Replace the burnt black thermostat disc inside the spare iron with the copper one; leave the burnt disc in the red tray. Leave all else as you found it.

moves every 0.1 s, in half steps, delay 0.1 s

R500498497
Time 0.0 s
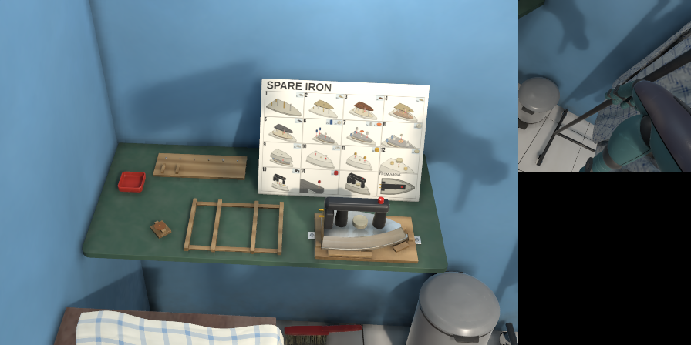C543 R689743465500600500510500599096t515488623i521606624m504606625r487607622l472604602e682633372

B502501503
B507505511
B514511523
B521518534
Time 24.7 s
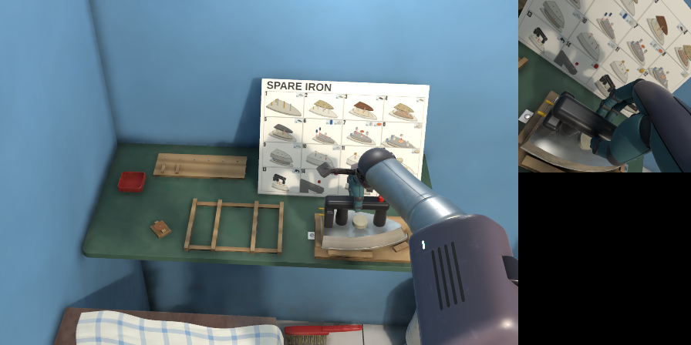C543 R556764506500600500507500600027t515525624i524567625m507567625r490542557l478542551e576682397

hold
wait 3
R500496500
hold
hold
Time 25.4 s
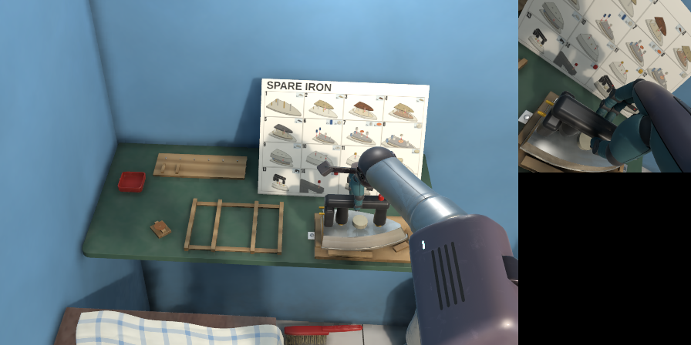C543 R556763506500600500507500600027t515525624i524567625m507567625r490542556l478542551e576682397

hold
hold
R501480499500498500500
R497464500500494500500
R486460501500478500500
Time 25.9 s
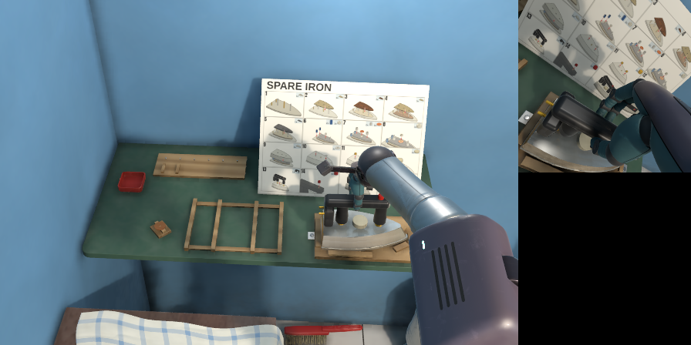C543 R556762506500600500506500600027t515525624i524567625m507567625r490542556l478542551e576682397

R470472503499458501500
R455490505499438501500
R442504507499422501500
R435512509500412500500
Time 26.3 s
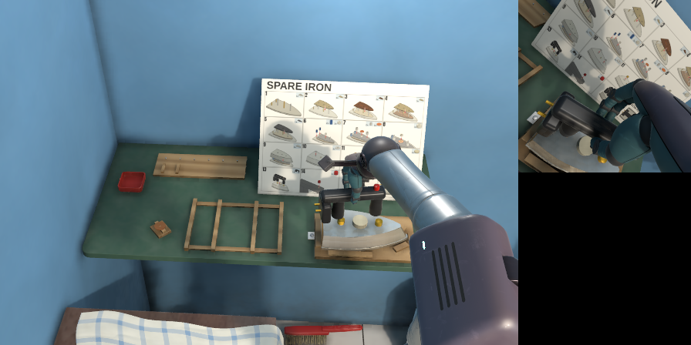C543 R552757506500600499488501599027t515525624i524567625m507567625r490542556l478542551e577682397

R431514511501404501500
R428516511501402501500
R427516513502400504500
R427518513502400504500
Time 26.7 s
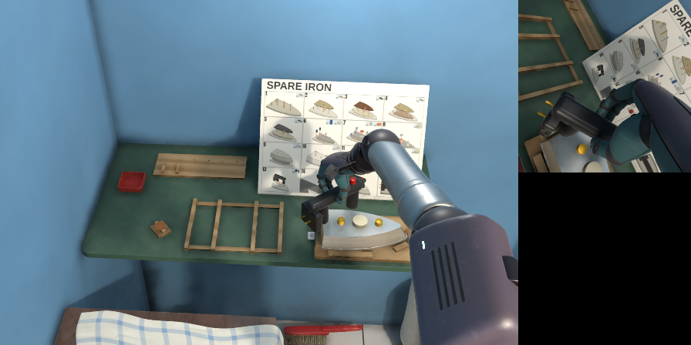C543 R541760508501600499441502581027t514525624i524567625m507567625r490542556l478542551e569682404

R428520511502402504500
R434528508500408503500
R441538506500418503500e451534591
R456558504499440501500
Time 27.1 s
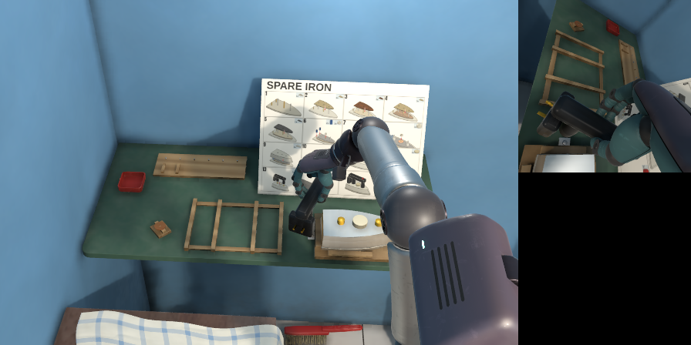C543 R529763510500600500408500538027t514525624i524567625m507567625r490542556l478542551e560685419

R475576501499462501500
R490576499
R499564499501492501500
R500540497
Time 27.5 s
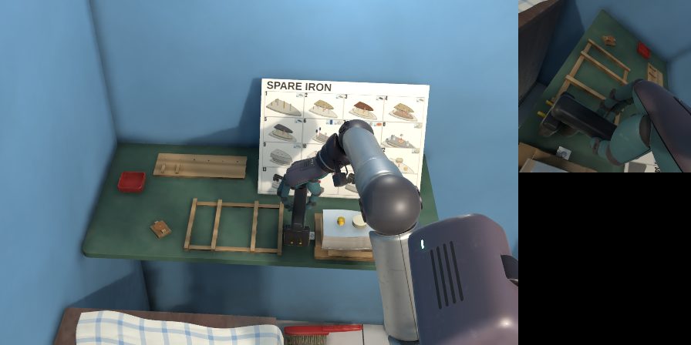C543 R523774510500600499401500512027t514525624i524567625m507567625r490542556l478542551e554690430

hold
R501506499500500500500
hold
hold
Rt502515496i499493498m499492497r500501500
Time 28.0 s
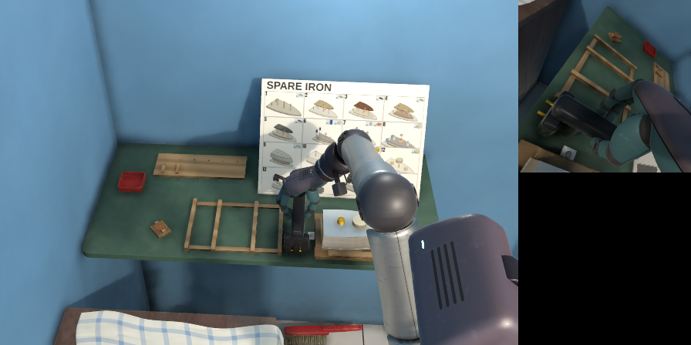C543 R523779510499600499401499510027t514525624i524567625m507567625r490542556l478542551e553691432

Rt501506499i500497499m500497499
Rt500499500i500501500m500501500r500499500
Rt500497500i500503500m500503500r500499500
Rt500495500i500505500m500505500
Rt500492500i500509500m500509500r500498502l500499503
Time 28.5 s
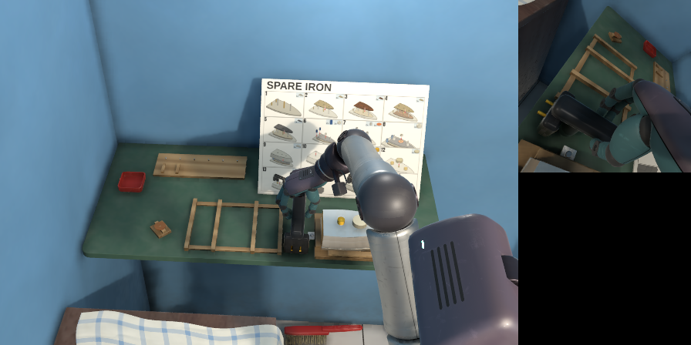C543 R523779510499600499401500510032t514523624i524569625m506570625r490542556l478542551e553691432

Rt500495500i500507500m500507500r500499506
Ri500504500m500504500r500499506l501497504
R503496500l501499505
R503480500t501500500m500499500r500500502
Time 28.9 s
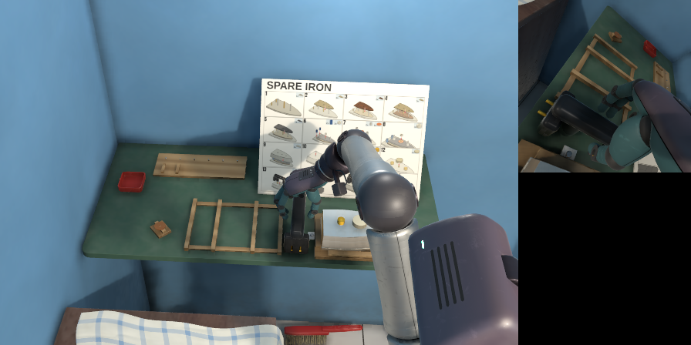C543 R523779510499600499401499510045t514517624i524577625m506577625r490540562l478539555e553691432

R503458500r500500502
R501442499r500500502l500500502
R500440497r500500502
R501454499r500500502
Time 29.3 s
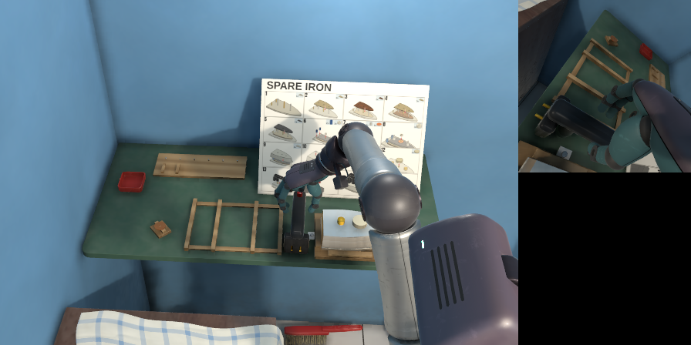C543 R523772510499600499401499510044t515517624i524577625m506576625r490540565l479539559e555690429

hold
hold
hold
hold
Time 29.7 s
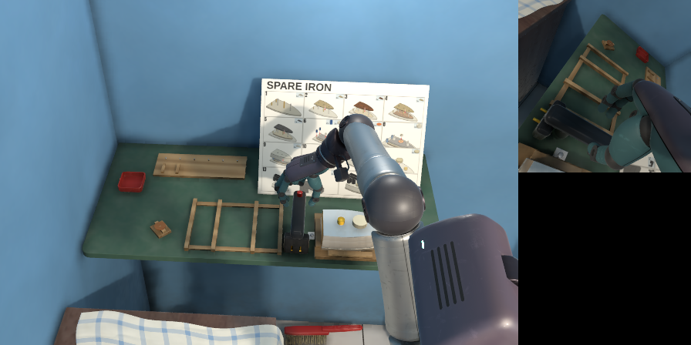C543 R523768510499600499401499510044t515517624i524577625m506576625r490540566l479539560e555689428

hold
Rt500498501i499503501m500497499
Rt500489502i497513502m499483489
Rt500479501i495522500m499472472
Rt500475498i494524497m499474461
Rt500481497i494516497m501484462
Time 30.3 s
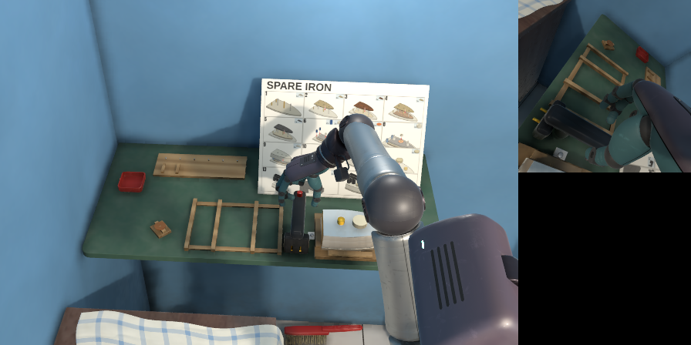C543 R523768510499600499401499510052t515507626i521589627m505559614r490540566l479539560e555689429

Rm501494480
Rm501497492
Rm500500496
hold
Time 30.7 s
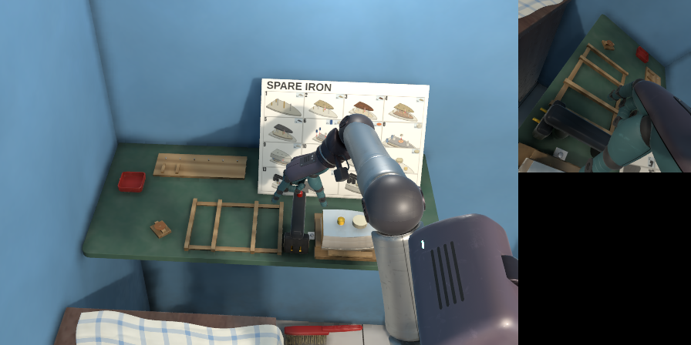C543 R523769510499600499401499510071t515488623i516605624m506543578r490540566l479539560e555689429

R501498499m500501497
R501486499
R501472499500502500500t500504501i499492501
R510468498500512500500t500512501i499483499
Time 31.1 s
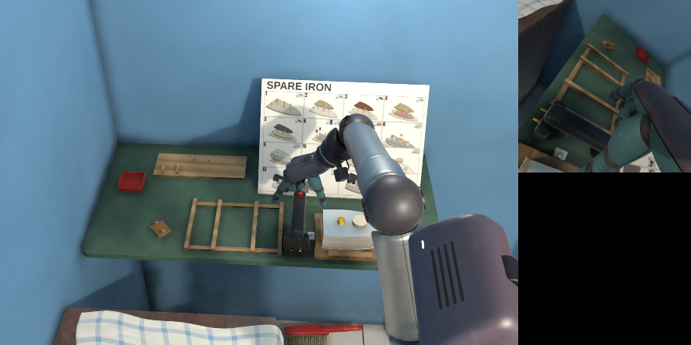C543 R523768510499600499401499510072t515488623i516605624m506544575r490540566l479539560e555689428

R522474496500524500500t500512501i500484497
R538488494501542501500t500512499i500486489
R551502492503558500500t500510493i501488484
R562512491503570500500t500512486i501489487
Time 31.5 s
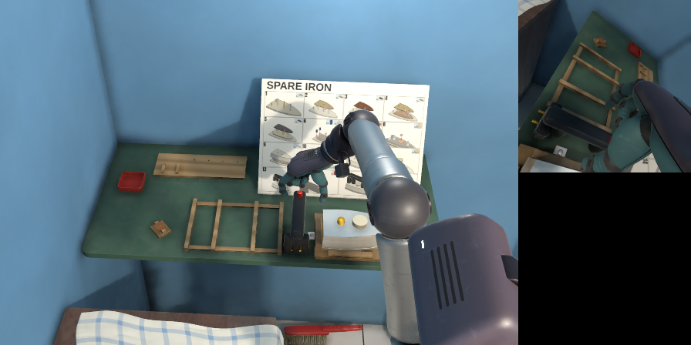C543 R526764510499600499402500521049t515501624i515586621m506544574r490540566l479539560e557687424

R567518491503576500500t501511484i501497493
R570522490503578500500t501510488i501498498
R569522489503580500500t499504498i500497499
R569522489503580500500t500502498i500498500
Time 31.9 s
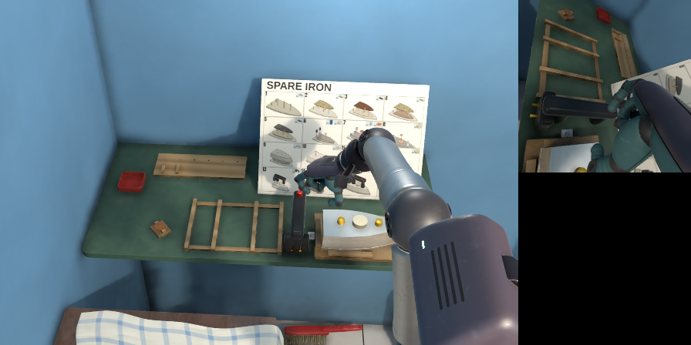C543 R536767509500600501419499558030t516515608i516577608m506544574r490540566l479539560e563684414

R569522489504580501500t500502499i500497500
R569524489504580501500t501506497i501495499m500500498r500500498l500500498
R569524489504578501500t500501499i500501500m500500499r500500501l501500500
R566522492503576503500m500500501r500500501
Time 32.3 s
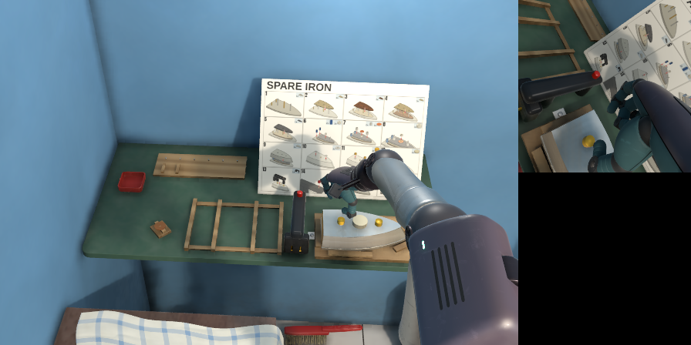C543 R547771507500600502453498588024t516519607i517573607m506544574r490540566l478539559e569682404

R562520494503572503500m500500501r500500501l500500501
R552516496503562503500
R541514496504550501500
R527508497503532500500
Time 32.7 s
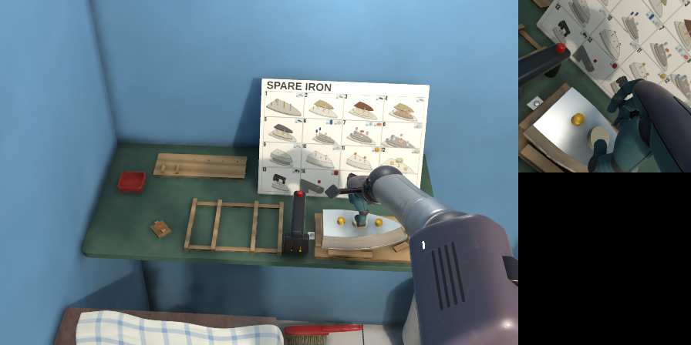C543 R557774506500600503491497600026t516519606i516575607m506544574r490540566l479539560e572682400

hold
hold
R503500500500502500500
hold
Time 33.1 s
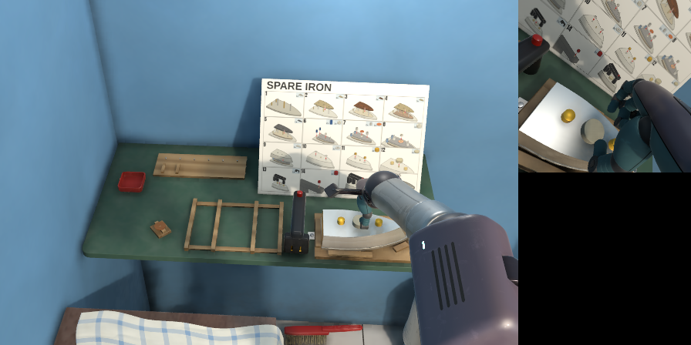C543 R560775506500600505505495600026t516519606i516575607m506544574r490540566l478539560e573682400

hold
R501518499
R501538499
R503552497
R501552499
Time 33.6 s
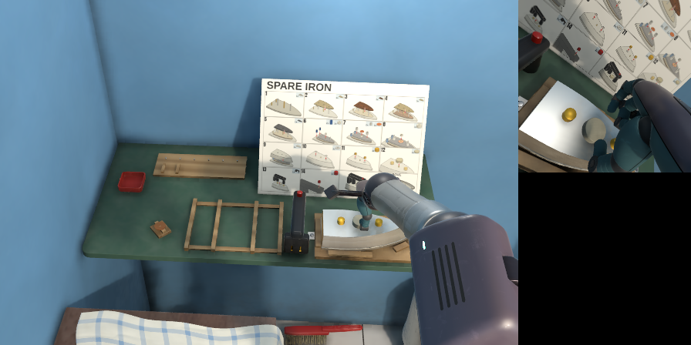C543 R560779506500600504505495600026t516519606i516575607m506544574r490540566l478539560e570682402

R501538499
hold
hold
Rt501505500i500495500
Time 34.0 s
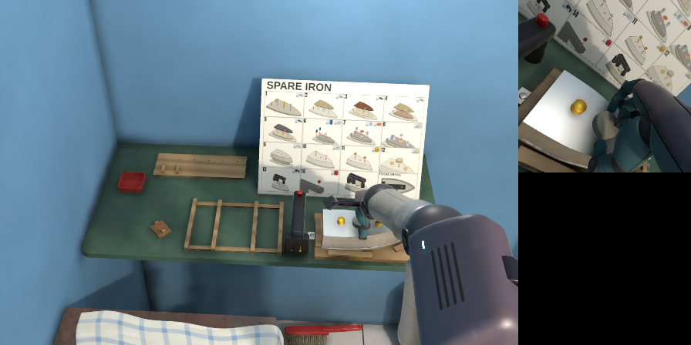C543 R560784506500600505505495600026t516519606i516575607m506544574r490540566l478539560e567682404

hold
hold
Ri500501500
Ri500501500
